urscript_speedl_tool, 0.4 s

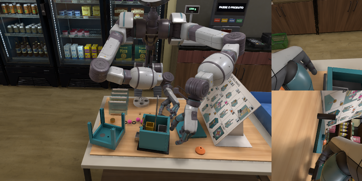R 185 725 960, -55 51 -66, 76 -1 -65, 23, tips 21 28 153, 23 88 155, 9 54 81. L 201 661 721, -42 88 22, -24 -34 91, 34, tips 21 -21 153, 21 -96 155, 9 -55 93. Base. Camera 764, 1 50 87, 100 -1 0

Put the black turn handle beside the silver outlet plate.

speedl(in_tool([-0.098, 0.000, -0.049, 0.25, 0.41, 0.17]), a=5) # right
rq_move(238) # right
set_thumb([0.000, 0.000, 0.000]) # right
set_index([0.000, 0.000, 0.000]) # right
set_middle([0.000, 0.003, -0.001]) # right
speedl(in_tool([0.000, 0.000, 0.000, 0.00, 0.00, 0.00]), a=5) # left
rq_move(182) # left
set_thumb([0.000, 0.000, 0.000]) # left
set_index([0.000, 0.000, 0.000]) # left
set_middle([0.000, 0.000, 0.000]) # left
set_base([0.000, 0.000, 0.000])
